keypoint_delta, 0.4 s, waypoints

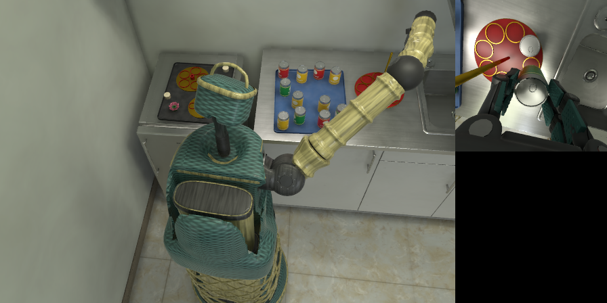R 716 1394 1360, 0 100 -1, 99 0 -11, 51. Base. Camera 1602, -6 83 55, 100 8 0

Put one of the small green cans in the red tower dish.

R499582500510499499491499501 B500500500
